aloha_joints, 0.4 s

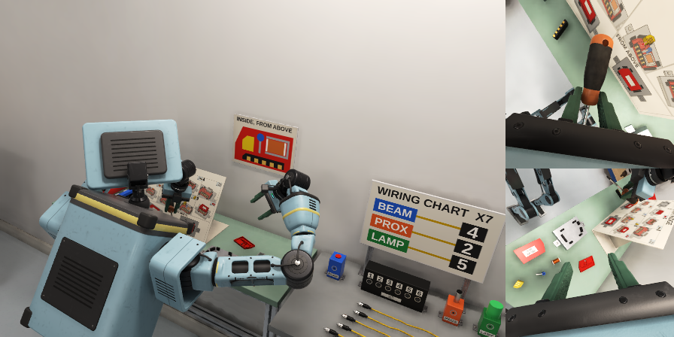R joints 132 68 -66 99 -46 94 66, 447 -287 262, 0 67 -74, 33 70 63, 60. L joints 150 18 -94 109 116 -106 -48, 396 89 157, 1 34 -94, 67 -70 -25, 26. Torso joints 336. Base. Camera -702 -877 979, 81 44 -40, 50 -86 6
[2.616, 0.311, -1.632, 1.905, 2.030, -1.856, -0.841, 0.24, 2.305, 1.189, -1.143, 1.733, -0.799, 1.646, 1.149, 0.55, 0.336, 0.000, 0.000, 0.000]

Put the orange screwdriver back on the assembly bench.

[2.616, 0.310, -1.632, 1.903, 2.030, -1.856, -0.841, 0.00, 2.304, 1.189, -1.144, 1.732, -0.799, 1.646, 1.148, 0.55, 0.336, 0.001, -0.066, 0.000]
